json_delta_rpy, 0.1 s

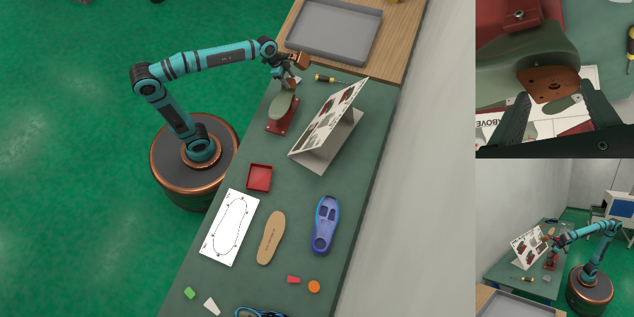R 537 247 181, 53 -5 -84, 10 99 0, 58. Base. Camera 750 -811 1588, -21 38 -90, 95 31 -9

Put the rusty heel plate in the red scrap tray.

{"arm": {"position": {"x": -3.0, "y": -19.8, "z": 4.5}, "rotation": {"roll": 0.1, "pitch": -0.2, "yaw": 0.3}, "grip": 0.44}}
